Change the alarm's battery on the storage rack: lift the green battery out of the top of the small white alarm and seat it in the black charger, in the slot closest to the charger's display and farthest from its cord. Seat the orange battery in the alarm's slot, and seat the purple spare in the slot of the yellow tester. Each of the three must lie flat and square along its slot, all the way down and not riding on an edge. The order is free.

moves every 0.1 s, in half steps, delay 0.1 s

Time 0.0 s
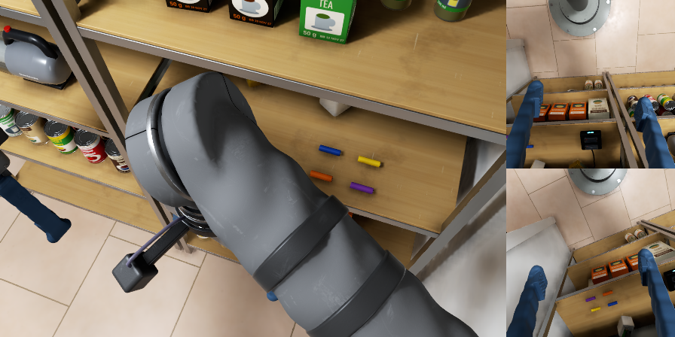C561 R488635295500600500416500555124e541590233 L417639314500600500416500555124e352602358

hold
L502500504499500498500
L504502509495498494500
L508504521489496487500
L512508532480494478500
L512514552472490467500
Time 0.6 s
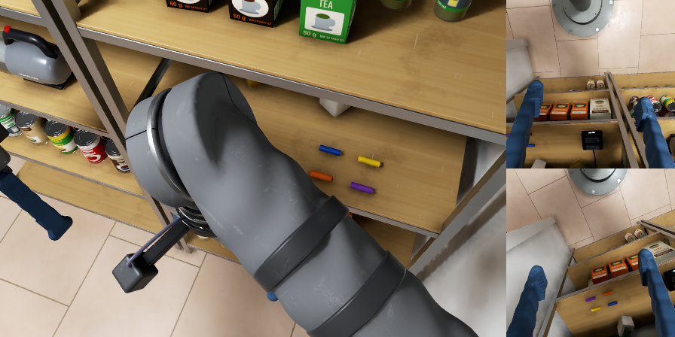C561 R488635295500600500416500555124e541590233 L418639316504600497416505554124e348606359

L512520570464484455500
L507526586459478449500
L498532595458474447500
L489538595460472446500
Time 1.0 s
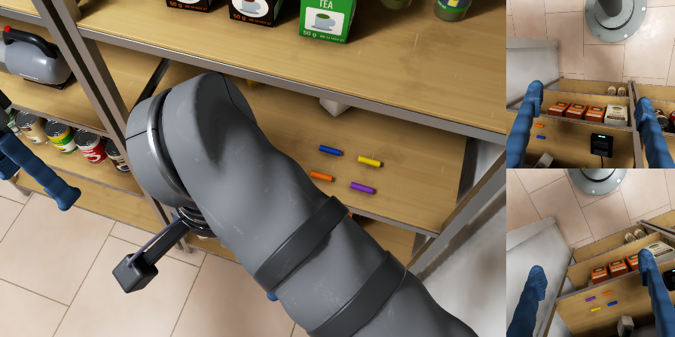C561 R488635295500600500416500555124e541590233 L420643327528594479416535543124e327624356

L482544594463468449500
L479548588465466452500
L483554582466464454500
L494558574468462458500
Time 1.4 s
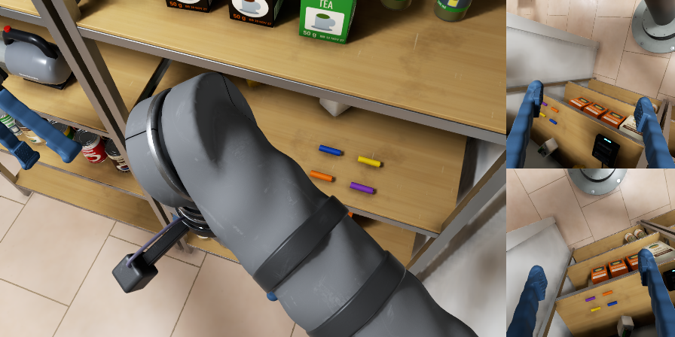C561 R488635295500600500416500555124e541590233 L417649341556576468425564519124e304634343

L506564566467460461500
L523568560468458462500
L540572554466456463500
L554572549464454464500
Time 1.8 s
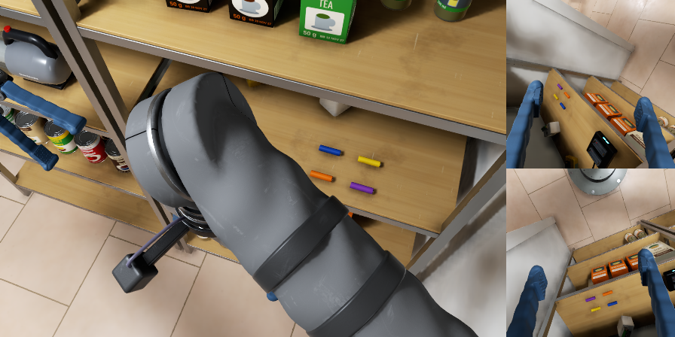C561 R488635295500600500416500555124e541590233 L419659351578555469440580492124e293634333

L565572546463454467500
L571572545463452469500
L576570545463450469500
L579566548462448472500
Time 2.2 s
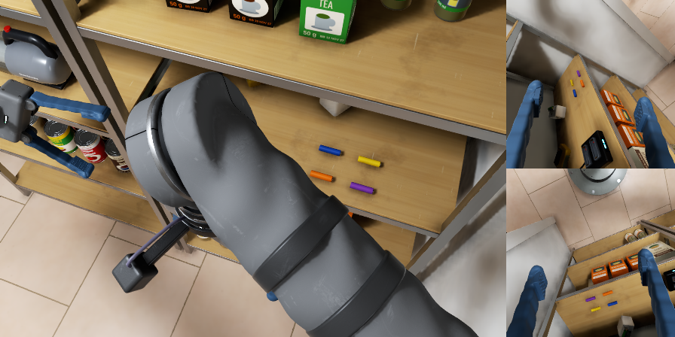C561 R488635295500600500416500555124e541590233 L428671359592534481461584463124e295639334

L581564551462446472500
L582560558460444473500
L582556562460444473500
L581552569461442475500
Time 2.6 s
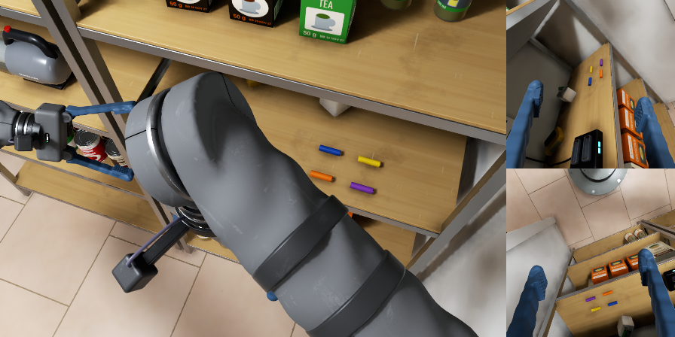C561 R488635295500600500416500555124e541590233 L441681367598518504488577438124e301655336

L580548576461442475500
L581544583462440477500e590646484
L582540589462442477500
L585538594462442481500
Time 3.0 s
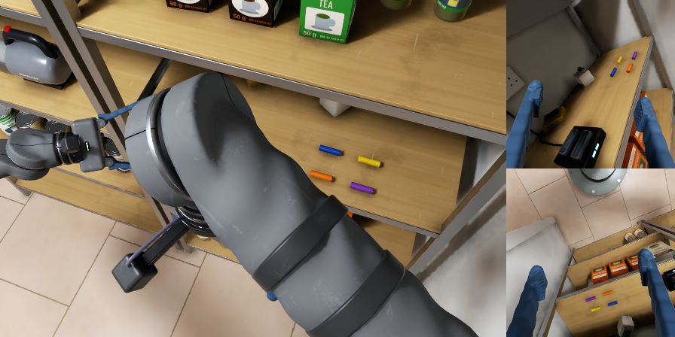C561 R488635295500600500416500555124e541590233 L453689380595509531519562424124e314676335

L586536600462444483500
L587536604462444487500
L588534610462446492500
L587534613463450498500e665546512
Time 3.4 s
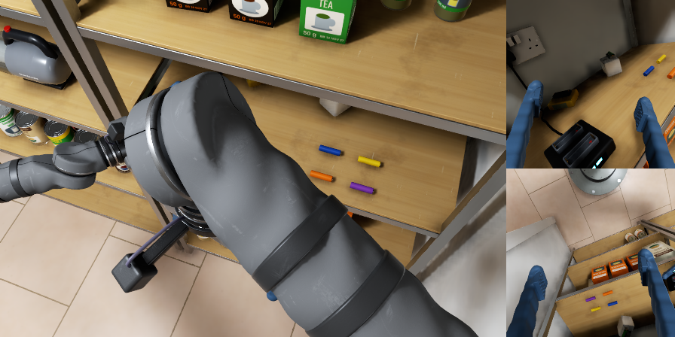C561 R488635295500600500416500555124e541590233 L465696396582510556547543423124e335691334

L586536616463454503500e666520520
L582538616461460506500e664494530
L577538616456464511500e662468538
L569538613453470512500
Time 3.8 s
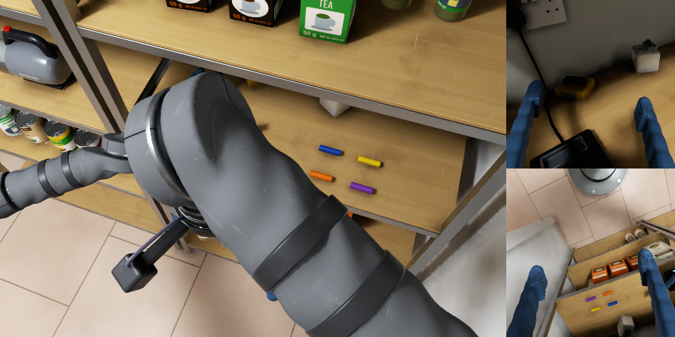C561 R488635295500600500416500555124e541590233 L477703415566525571565529430124e359693338

L561538610448474512500
L548532597448480508500
L537522580453486503500
L525510559460490500500
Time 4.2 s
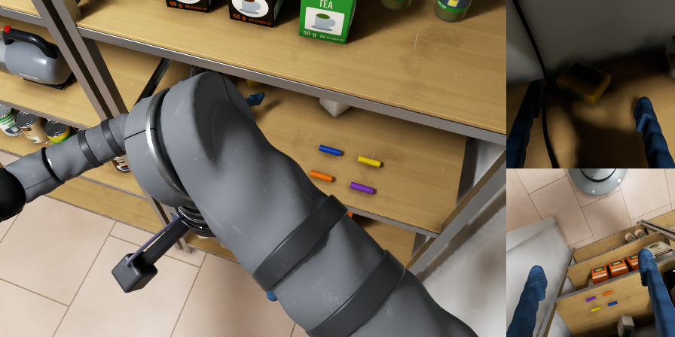C561 R488635295500600500416500555124e541590233 L485711432554548569573514433124e379681345

L519502542470494497500
L511500526480496496500
L508500516487498495500
L503498510
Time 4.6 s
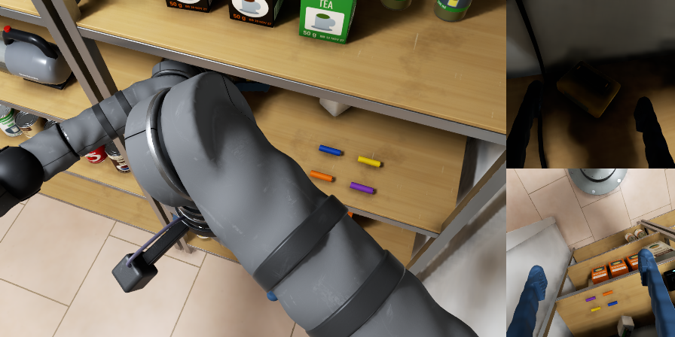C561 R488635295500600500416500555124e541590233 L487712439552558563576502435124e387674348

hold
hold
hold
hold
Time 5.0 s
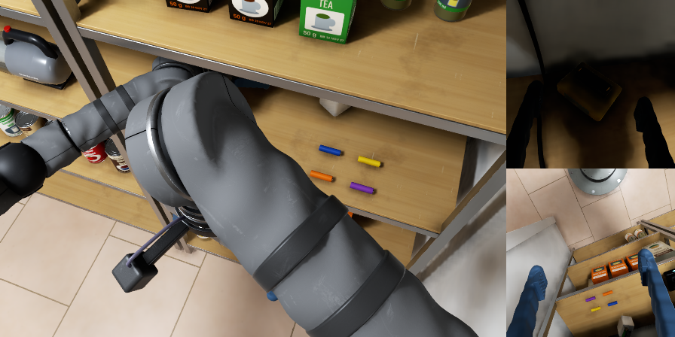C561 R488635295500600500416500555124e541590233 L487712440553559561576500435124e387673348

L503500501
L504508504
L511516508
L517528516502500499500
L523534524504500498500
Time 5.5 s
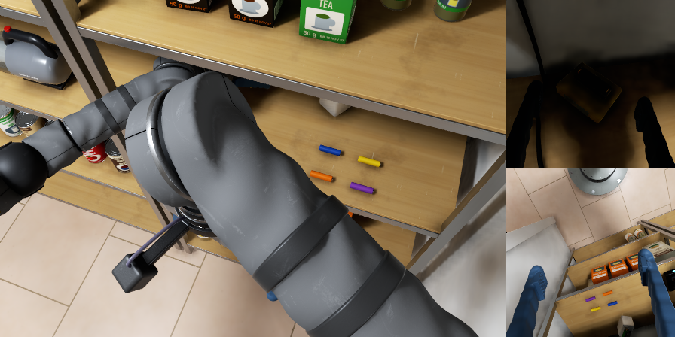C561 R488635295500600500416500555124e541590233 L488713441553559561576500435124e390672348

L525534528
L526526525504500498500
L520518522
L515512517
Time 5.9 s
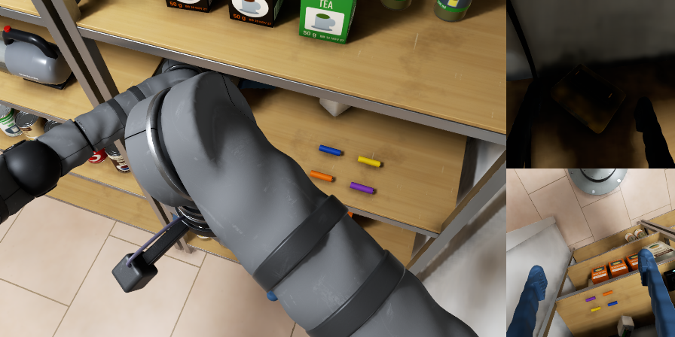C561 R488635295500600500416500555124e541590233 L492718445554557562576500435124e399668346

L508508512
L506502508
hold
hold
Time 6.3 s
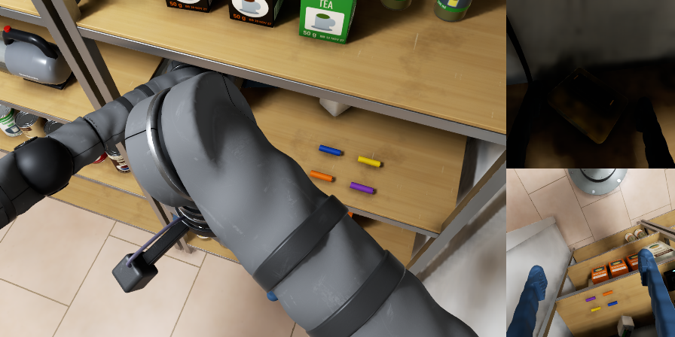C561 R488635295500600500416500555124e541590233 L494720446554557562576500435124e404664345

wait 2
L500500500500500500460
L500500500500500500460
L500500500500500500460
hold
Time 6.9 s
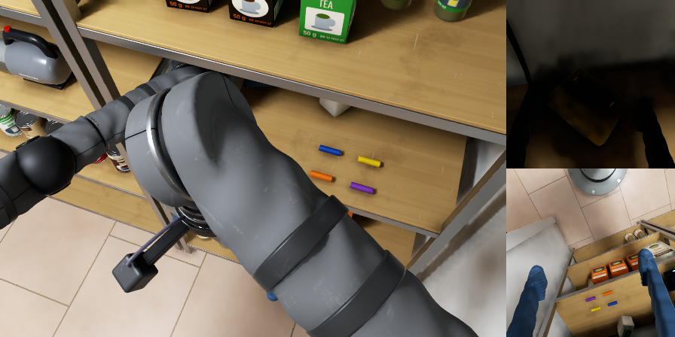C561 R488635295500600500416500555124e541590233 L494719447554557562576500435124e405664345

L500500500500500500460
hold
hold
hold
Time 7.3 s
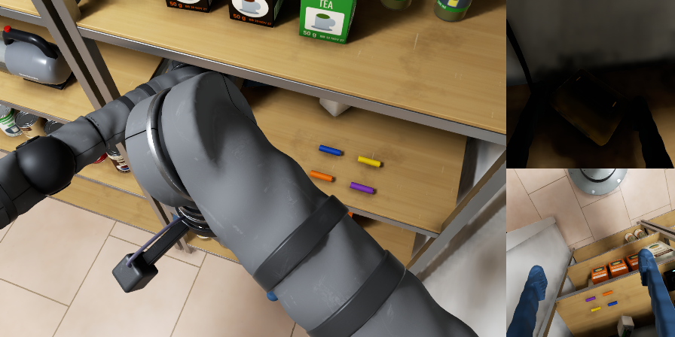C561 R488635295500600500416500555124e541590233 L494719447554557562576500435111e405664345

L500492500
L503486496
L510480484495498503500
L522480464490494507500
L538482437484488512500
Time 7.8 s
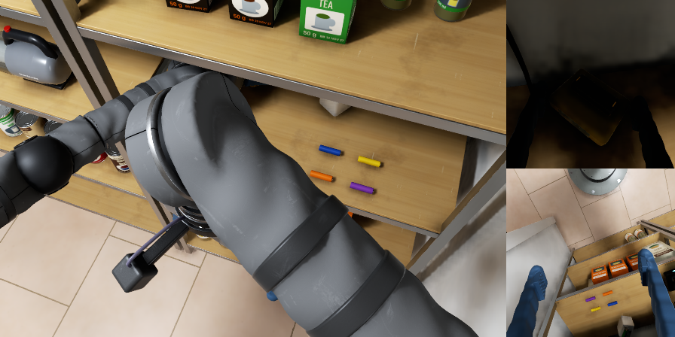C561 R488635295500600500416500555124e541590233 L495717445552559562576500435111e404665345

L549484411481482516500
L553486391481478516500
L552488380485474514500
L547494374492472511500
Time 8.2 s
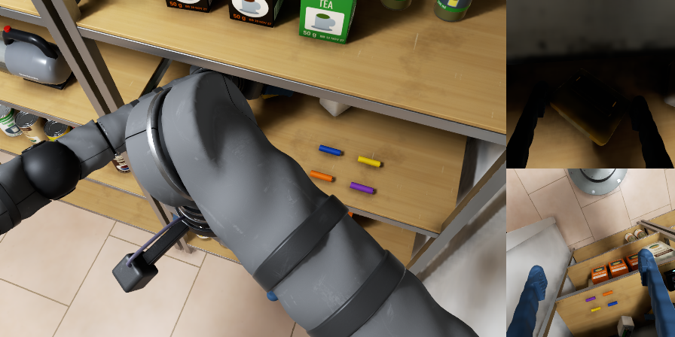C561 R488635295500600500416500555124e541590233 L503715430541569560583500444111e409666342

L540498369499470507500
L531504364507470501500
L521506367515472495500
L514510379520476490500
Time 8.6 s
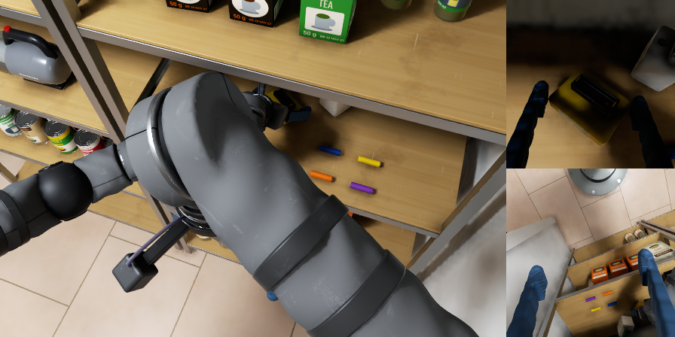C561 R488635295500600500416500555124e541590233 L509715409530568567590503457111e412674334

L505514397521480488500
L500518424519486488500
L497520445515492490500
L497518468
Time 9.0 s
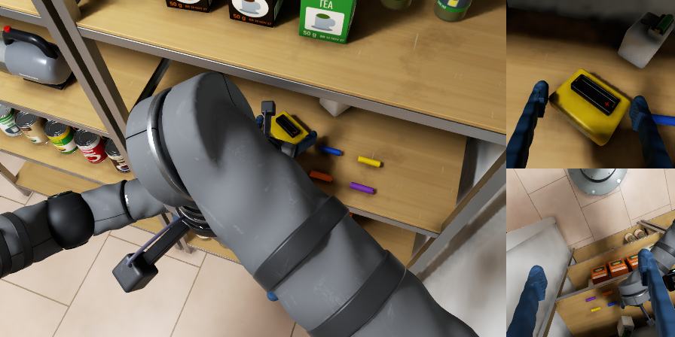C561 R488635295500600500416500555124e541590233 L510718395527559576594501466111e411684327

L498516483504500496500
hold
L499506498
hold
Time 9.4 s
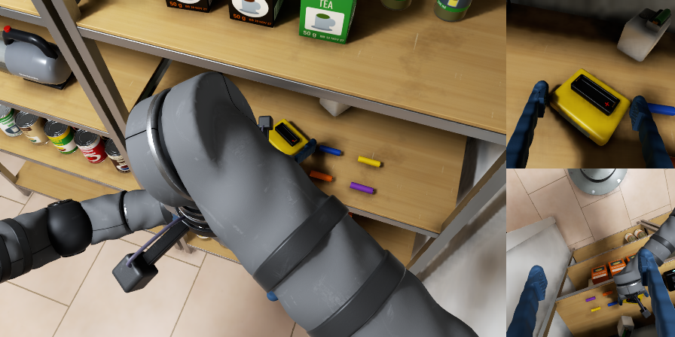C561 R488635295500600500416500555124e541590233 L509719393528557578594500466111e410686326

hold
L499502498500500500512
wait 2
L500502500
hold
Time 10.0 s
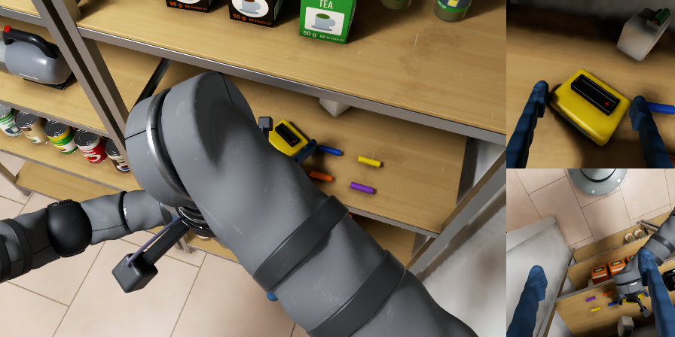C561 R488635295500600500416500555124e541590233 L509720393528557577594500466124e409687326

hold
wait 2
R503506501502502504460 L498492496
R508512503504506509460 L496484493
R516524505508510516460 L490474480
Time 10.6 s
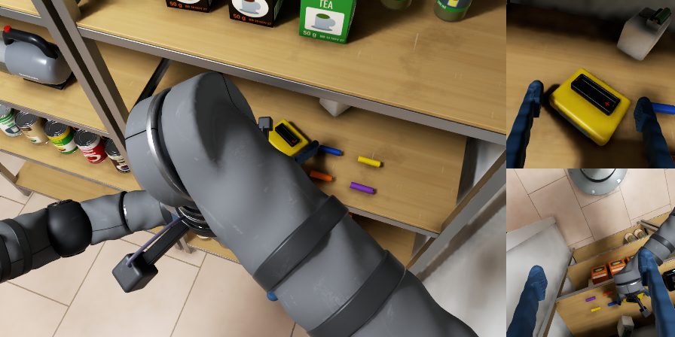C561 R488635295499600501417499555124e541591233 L509719393528557578594500466123e409687326

R523536506512516525500 L479466466502498499500
R529556508519524538460 L461468439504496500500
R532572506522530549479 L441478418506494499500
R533582504522534558500 L428498404509494500500
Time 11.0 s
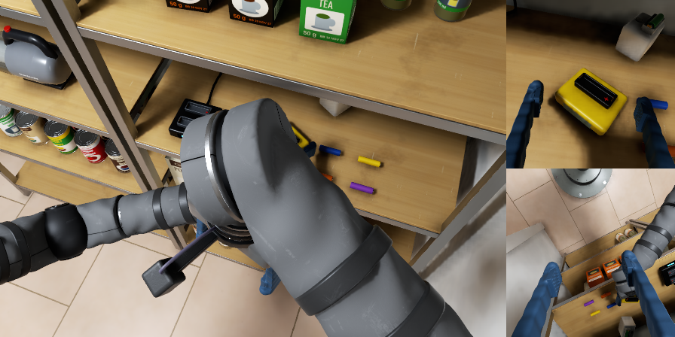C561 R491641296485599508423483562084e549605224 L506714386527556578594500467123e405692323

R529584499522534563500 L419516400508494498500
R523580497520534564500 L415540401509494500500
R519578493520534564500 L416558408508496498500
R514572493520536564500 L420580419508498498500
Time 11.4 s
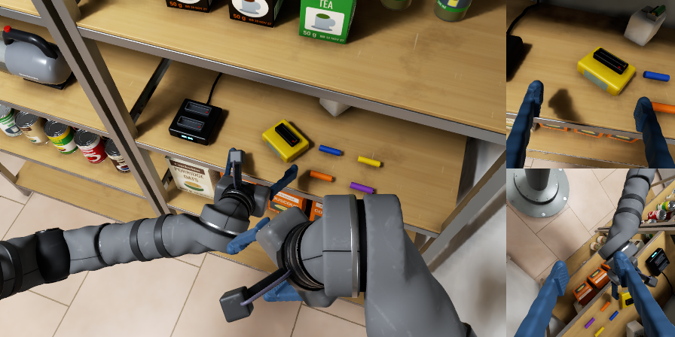C561 R496654297456587524446453570063e554626204 L494717371526552581595501469123e394704314

R513568494519536562500 L424594437
R514562497520538559500 L438598457504502498500
R519558502521540556500 L455590473502504499500
R525554510520546553500 L471574490500506500500
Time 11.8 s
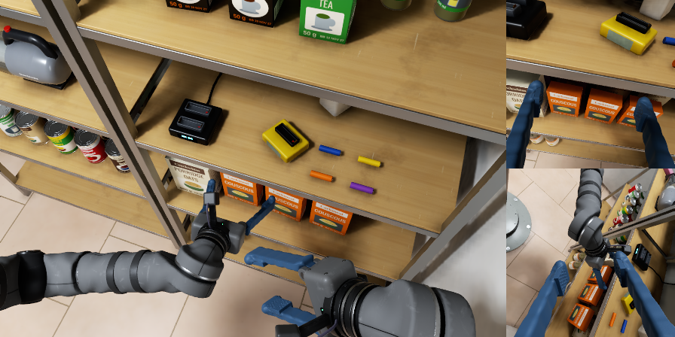C561 R497665296436565542480433572063e552636184 L482731361527549583595500469123e381711310

R533552517519550551500 L481556498
R542554526516554546500 L490538503
R548556534514556542500 L495524503497502499500
R557560543509560540500
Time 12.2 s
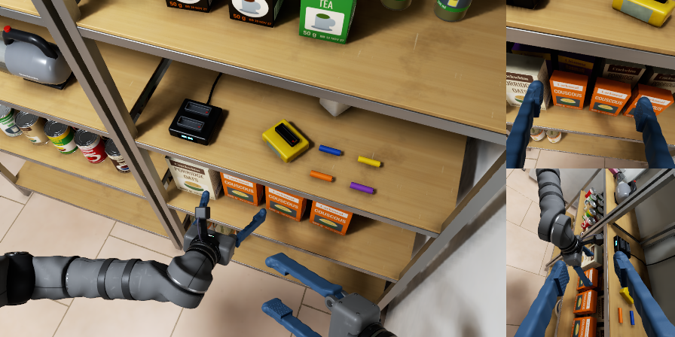C561 R502673298436541565518426565063e548638172 L479740360529549582594501467123e377711310

R561564550505562538500
R563568556500562536500
R563570560495562536500
R562570567492562538500
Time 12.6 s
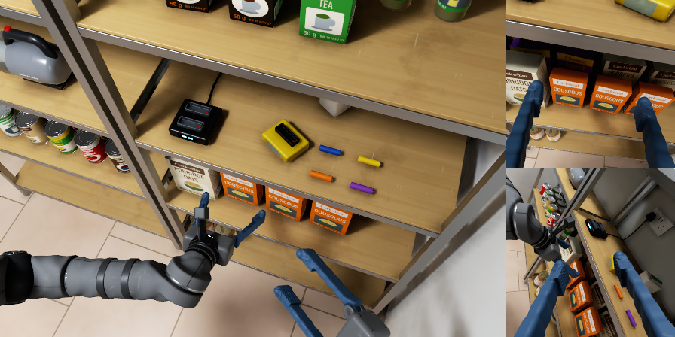C561 R511683306453527584552432552063e547644172 L479741360529550581594500466123e377711311

R561570574490562538500
R559566582486560540500
R555560589487558542500
R556552595486556543500e505566582
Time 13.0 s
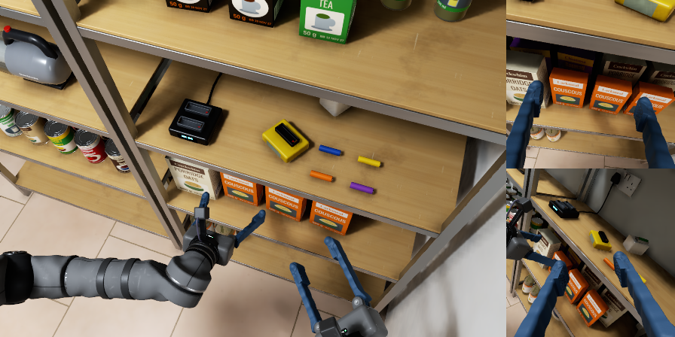C561 R521694318477526594579449534063e547654179 L479741361529550581594500466123e377711311

R554546600486554543500
R557542606484552544500
R557536610481552543500
R559532609478552542500
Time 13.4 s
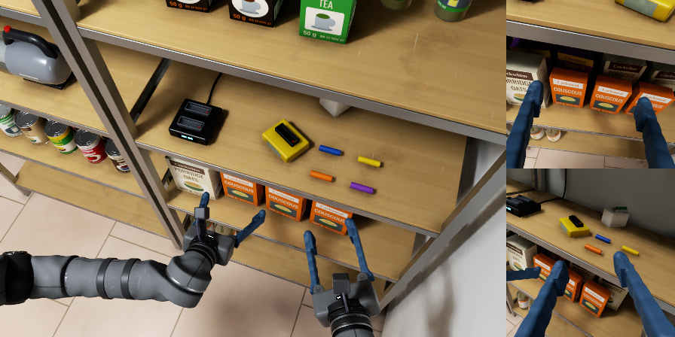C561 R530702334498531595595472511063e548663194 L479741361529550581594500466123e377711311

R560530608477550538500
R565530604473548536500
R566528597469546531500
R561522582468540525500
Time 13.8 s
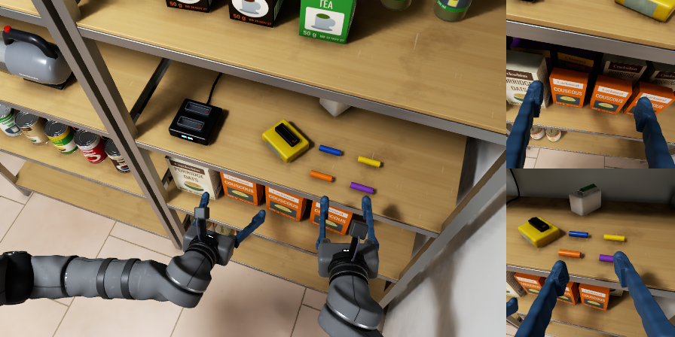C561 R540708350514544588599493487063e547664214 L479741361529550582594500466123e377711311

R551518562470534520500e489480608
R538512541473526513500
R527508527480518510500
R517504516485512505500
